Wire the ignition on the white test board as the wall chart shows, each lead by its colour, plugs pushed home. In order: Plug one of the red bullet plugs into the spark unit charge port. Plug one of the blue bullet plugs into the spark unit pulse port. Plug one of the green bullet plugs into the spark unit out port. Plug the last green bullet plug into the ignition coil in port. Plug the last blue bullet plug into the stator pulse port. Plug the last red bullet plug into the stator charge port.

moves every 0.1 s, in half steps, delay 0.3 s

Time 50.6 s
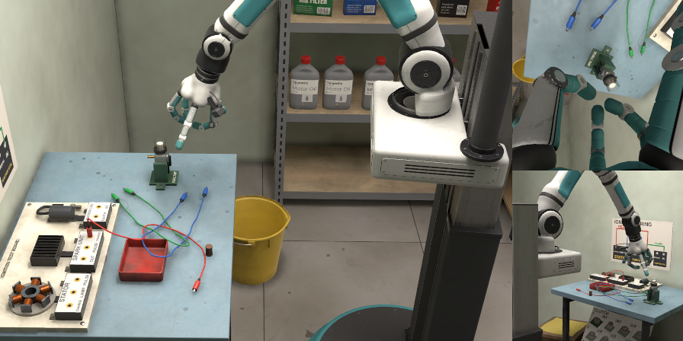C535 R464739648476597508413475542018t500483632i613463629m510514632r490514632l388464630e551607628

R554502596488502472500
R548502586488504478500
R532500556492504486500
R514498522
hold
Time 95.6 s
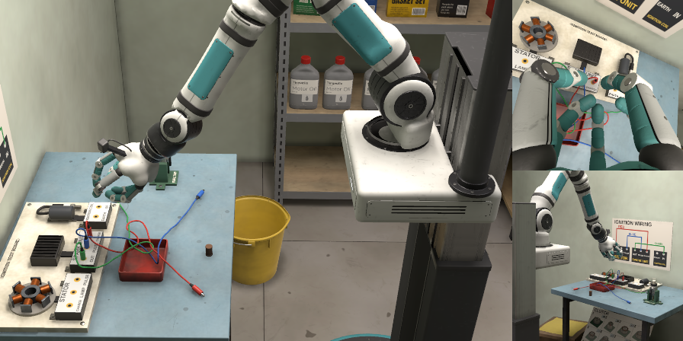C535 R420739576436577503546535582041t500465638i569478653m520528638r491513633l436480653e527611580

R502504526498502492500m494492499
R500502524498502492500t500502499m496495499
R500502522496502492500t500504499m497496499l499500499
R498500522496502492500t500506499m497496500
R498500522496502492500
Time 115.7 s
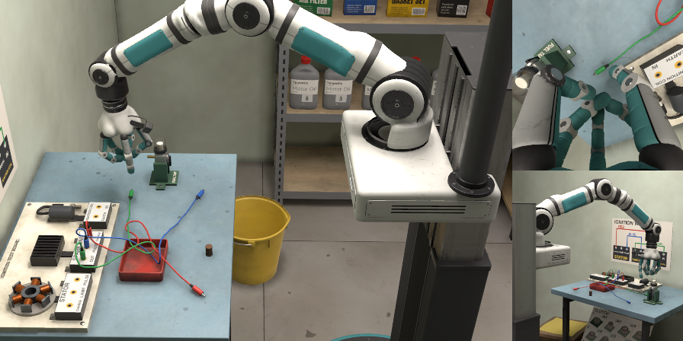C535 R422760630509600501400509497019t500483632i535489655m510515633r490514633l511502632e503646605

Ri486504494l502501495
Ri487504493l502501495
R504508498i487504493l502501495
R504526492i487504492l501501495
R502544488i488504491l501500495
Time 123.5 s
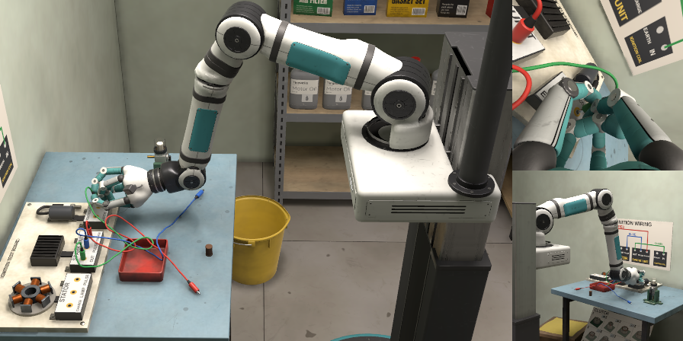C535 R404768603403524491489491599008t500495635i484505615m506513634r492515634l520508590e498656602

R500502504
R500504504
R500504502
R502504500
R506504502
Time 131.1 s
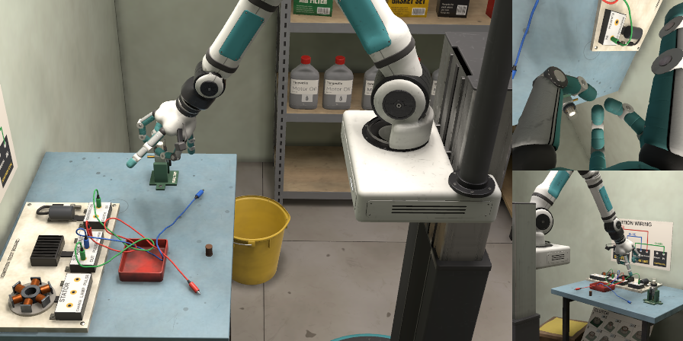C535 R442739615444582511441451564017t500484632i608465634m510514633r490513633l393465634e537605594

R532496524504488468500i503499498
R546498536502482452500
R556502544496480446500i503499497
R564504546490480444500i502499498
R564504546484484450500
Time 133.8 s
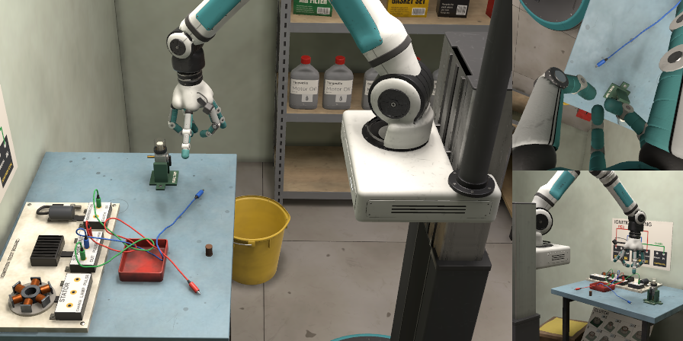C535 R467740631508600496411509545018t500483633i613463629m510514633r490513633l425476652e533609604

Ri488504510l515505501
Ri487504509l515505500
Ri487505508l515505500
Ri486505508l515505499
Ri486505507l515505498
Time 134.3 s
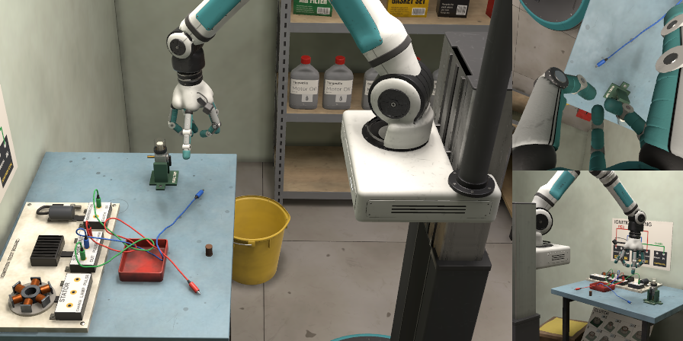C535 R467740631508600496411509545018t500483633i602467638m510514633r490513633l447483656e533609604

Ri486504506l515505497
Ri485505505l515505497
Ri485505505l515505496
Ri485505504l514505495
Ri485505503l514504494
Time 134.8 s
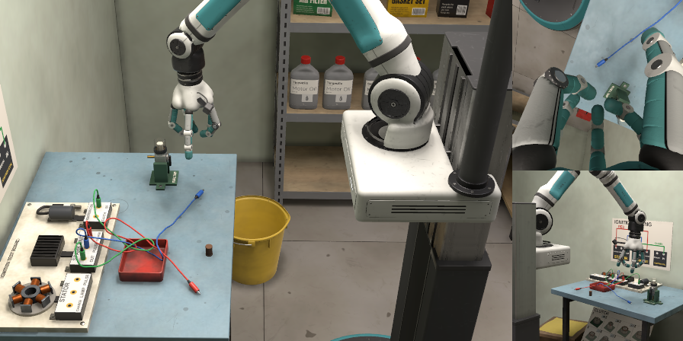C535 R467740631508600496411509545017t500484633i582473648m510514633r490513633l469490654e533609604

R504504500i485505502l514504494
R502526500i485505501l513504493
R502554500i485505500l513504492
R502582500i485505500l512504492
R502598500i485505499l512504491
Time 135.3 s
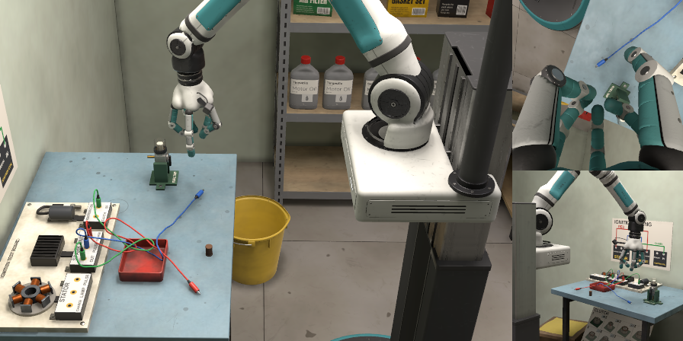C535 R467741631508600496411509545018t500483633i562480653m510514633r490513633l488496647e533609604

R502588500i485505498l511504490
R502564500i485505497l511504490
R504532500i486505497l510504490
R504508500i486504496l510504489
Ri486504495l507503491
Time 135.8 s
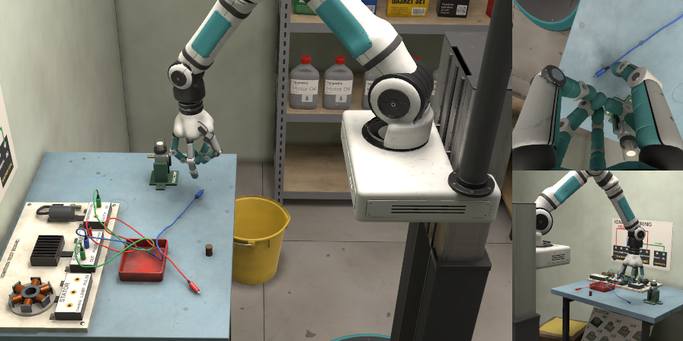C535 R467762631508600496411509545018t500483633i540487653m510514633r490513633l506502636e522620608

Ri486504494l504502493
R502500500i494502498l502502495
Ri489504495l502501495
Ri488504493l502501495
Ri488504492l501500495
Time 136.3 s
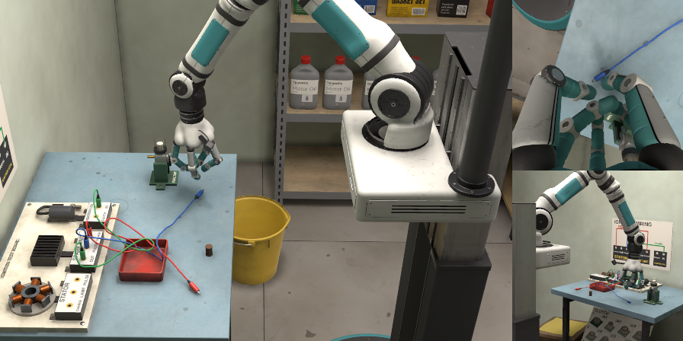C535 R467766631508600496411509545018t500483633i519494647m510515633r490513633l518505622e520622609

Ri488504492l501500495
Ri489504491l501500496
Ri489503491l501500495
Ri490503490l501500495
Ri490503490l500500495
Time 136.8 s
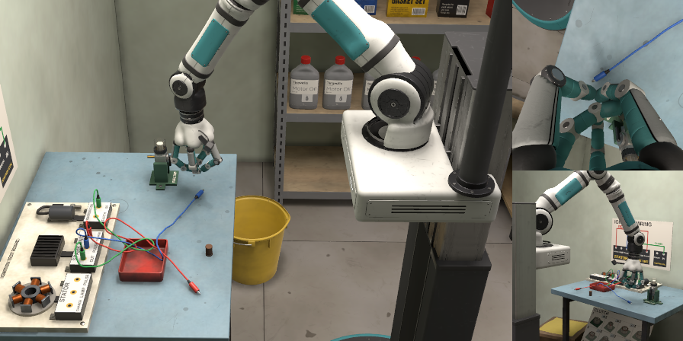C535 R467766631508600496411509545018t500483633i502499637m510514633r490513633l520506614e520622609

Ri491504490l500500495
Ri491504489l500500496
Ri491504489l500500496
Ri492504489l500499496
R502502500i492504489l499499496
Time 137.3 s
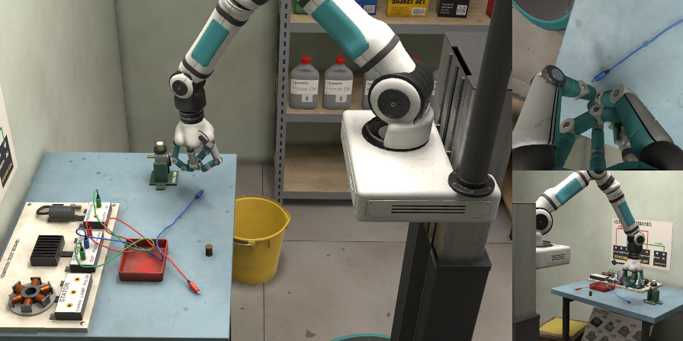C535 R467766631508600496411509545018t500484633i491502628m510514633r490515633l521507605e520622609

R500516496i492504489l499499497
R498534490i492503488l499499497
R496550488i492503488l499499497
R496558492i493503489
R498554494i494503489
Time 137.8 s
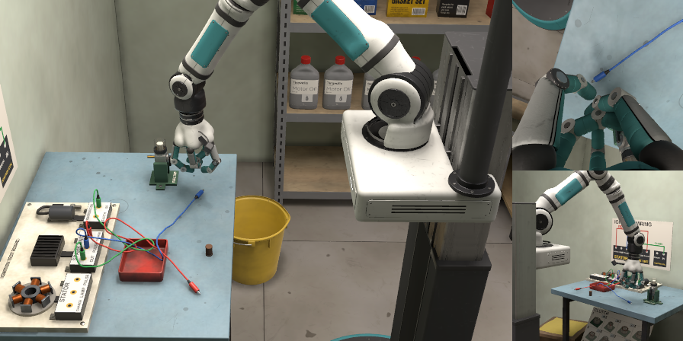C535 R467768631508600496411509545018t500483633i487504621m510514633r490514633l521508596e519623610

R500546496500498502500
R500536498i494502490
R502526498i494502490
R504518500i494502490
R502512500i494502490
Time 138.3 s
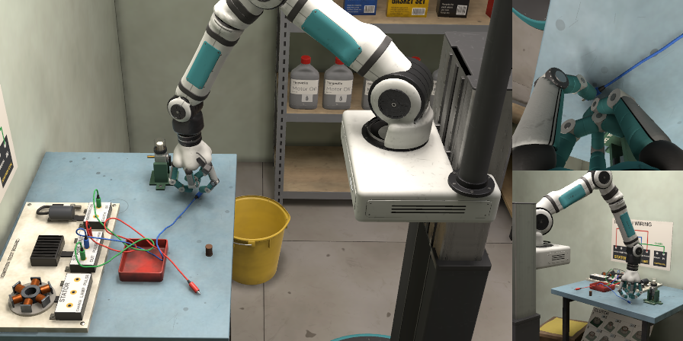C535 R466782628508600496411509545018t500483633i485505617m510514633r490514633l520508591e512633611

R502508500i494502490
R502506500
Ri495503490
hold
Ri495503489r500501501
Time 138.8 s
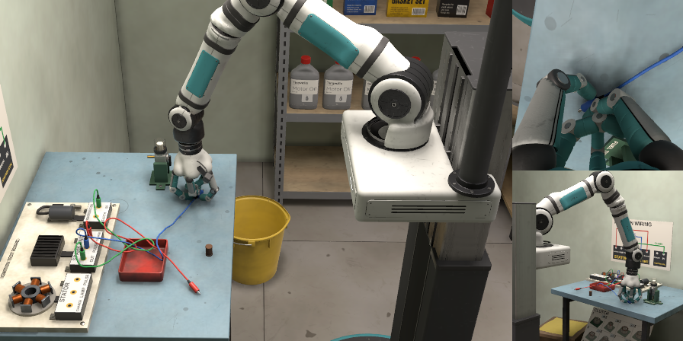C535 R465787628507600496411508544017t500483633i484504616m510513632r490513632l520508591e510637612

hold
Rt500507502m496495501r504495501
Rt500510502i494502489
Rt500515494m496495500r504495500
Rt500518487m496495500r504495500
Rt500518487m494491491r506491492
Rt500518487
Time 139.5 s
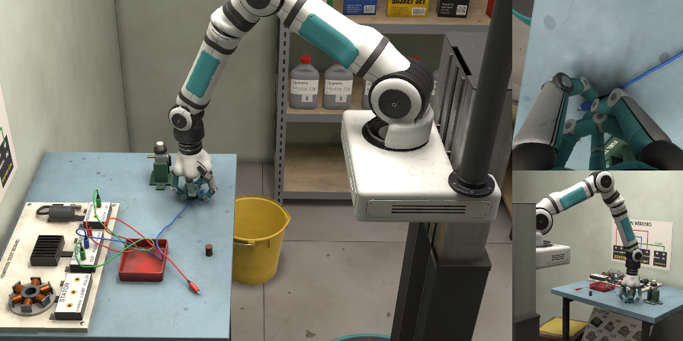C535 R466787628507600496411508544009t500489635i485505614m507510634r492511634l521508590e510636612

Rt500518487m495491491
Rr505490492
Rm496491493
Rt500518486
hold
hold
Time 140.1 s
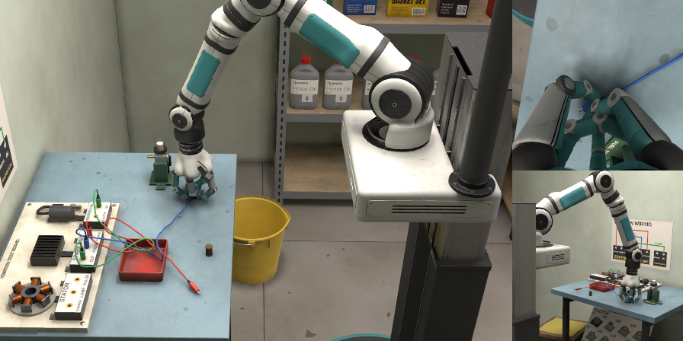C535 R466787628508600496411508544008t500493635i484505614m506512633r492513634l521508590e510636612

hold
R500498502
R500490502
R502484500
R502478500
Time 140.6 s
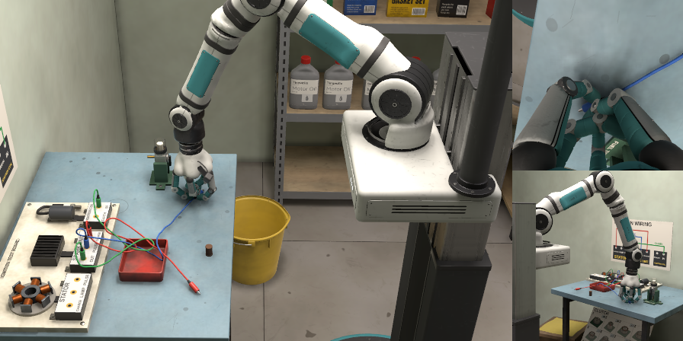C535 R466787628508600496411508544008t500493635i484505614m506512633r492513634l521508590e510636612

R502472500
R504472500
R504484500
R502494500
hold
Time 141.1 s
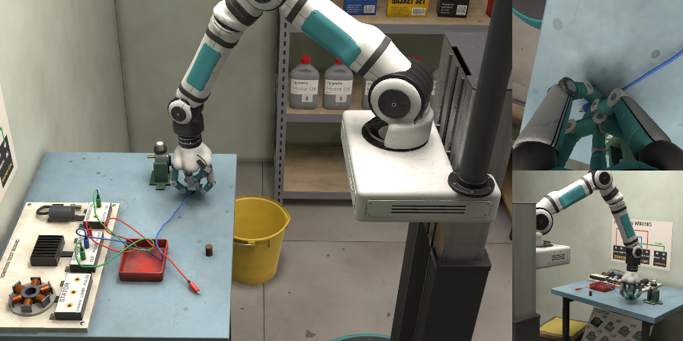C535 R466781628507600496411508544009t500494635i484505614m506513634r492515634l521508590e513632611

hold
R502472500
R502442500500502500500
R502412498502506504500
R500396496502510512500
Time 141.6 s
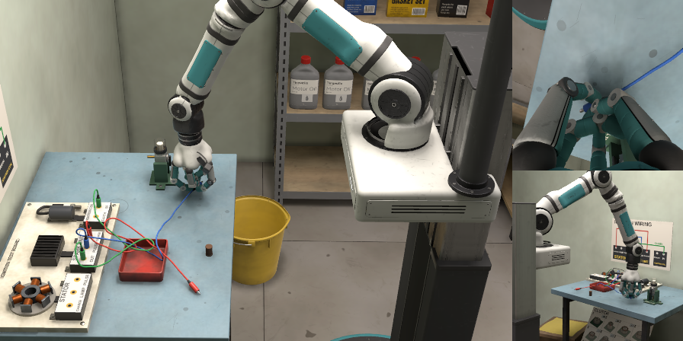C535 R466778628508600496411508544009t500495635i484505614m506513634r492515635l521508590e514630610

R494390484504518526500
R486396468506528538500
R472416444506532542500
R458440426502530544500
R448470412496530544500
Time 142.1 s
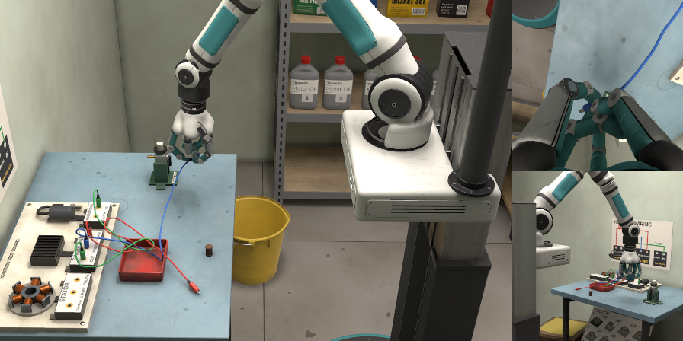C535 R463751625488599501419490557009t500495635i484505614m506513634r492515635l521508590e532609602

R444494408492532544500
R440508404488532544500
R440512402486532544500
R440512400484532544500
R440512402482530546500
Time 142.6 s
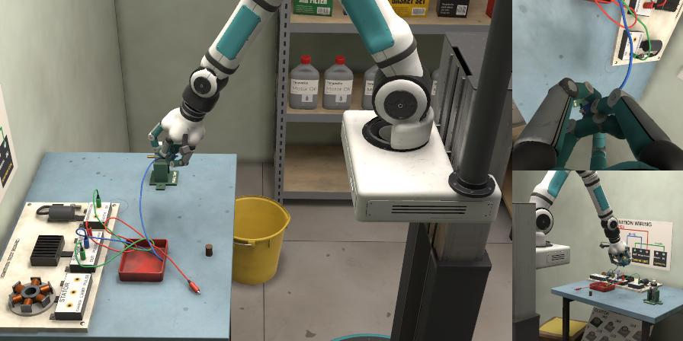C535 R447743602450586507450464579009t500495635i484505614m506513634r492515635l521508590e537605589

R440514404480528546500
R440514404480524546500
R442516404480520548500
R442518404478518548500
R440520404478514546500
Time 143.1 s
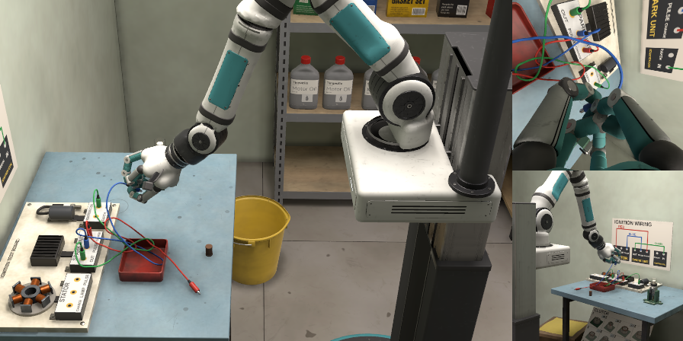C535 R430745578424564513487465593009t500495635i484505614m506514634r492515635l521508590e526612577

R440522406480510542500
R442534410484506532500
R448550418490502524500
R460568438494500514500
R474576460
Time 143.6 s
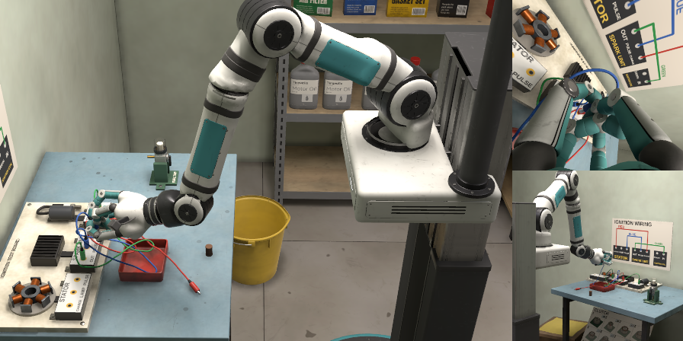C535 R411751549406529517513484598009t500495635i484505614m506513634r492515635l521508590e509639554

R488566482
R498550496
R502528500
hold
hold
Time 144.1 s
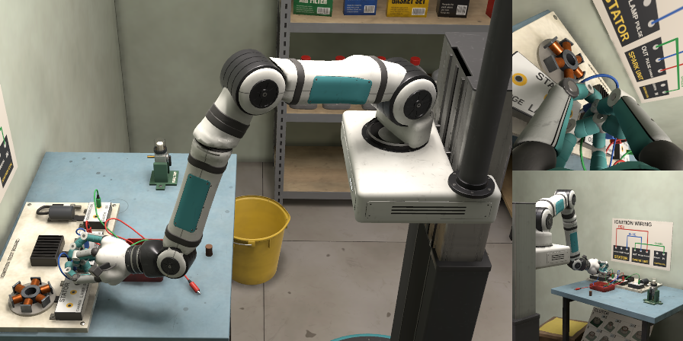C535 R404766538404524517514488598009t500495635i484505614m506513634r492515635l521508590e504657547

hold
hold
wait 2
R500498504
hold
hold
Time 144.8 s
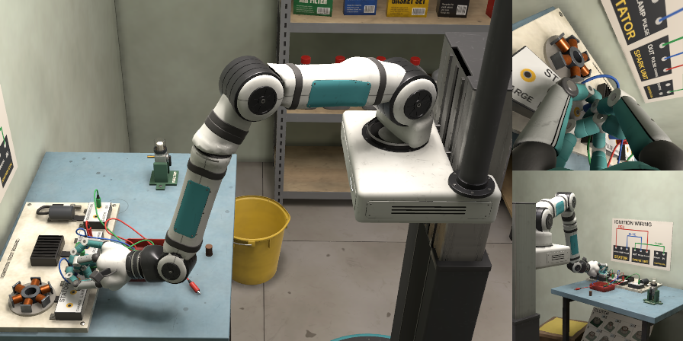C535 R404769538404524516514488598009t500495635i484505614m506514634r492515635l521508590e503660547

hold
R506500500
R506502498
R504504500
R500504504
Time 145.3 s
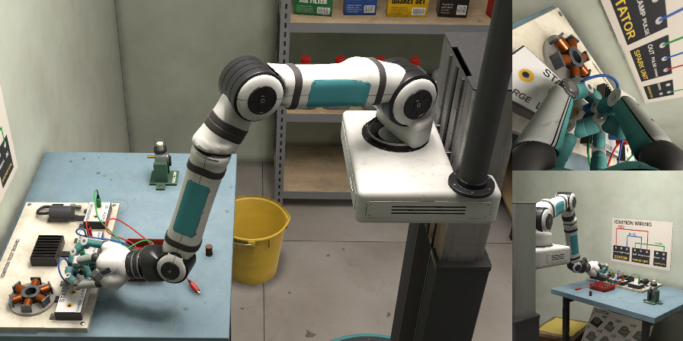C535 R403769538404524516514488598009t500495635i484505614m506513634r492515635l521508590e503661547

R500502506
R500502506
R502504504
R504504504
R506504502
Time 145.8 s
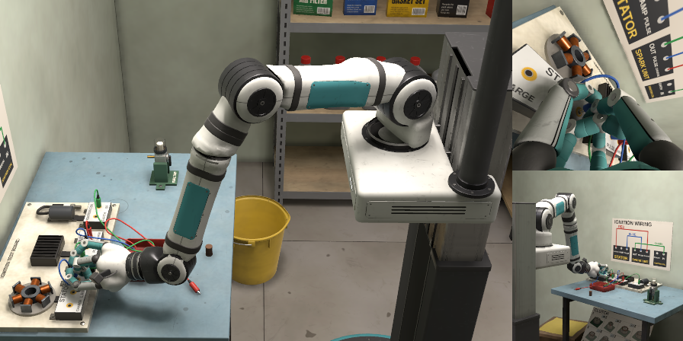C535 R403770539404524516514488598009t500495635i484505614m506514634r492515635l521508590e503662547

R510506502
R514508504
R516510504
R518510504
R520510504r505488491
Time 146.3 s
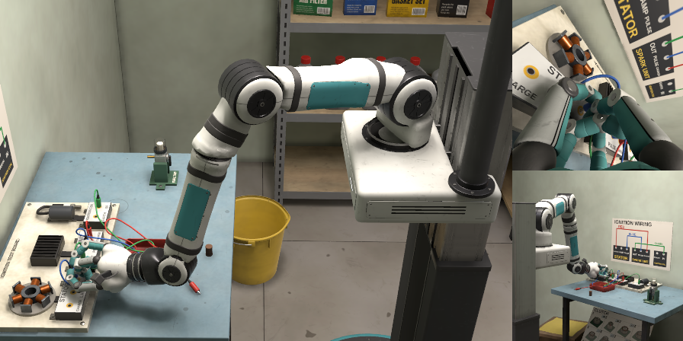C535 R404771538404523516514488598009t500495635i484505614m506514634r493515635l521508590e503662546

R516510504t500517485
Rt500518485
hold
Rt500518485m496489493
hold
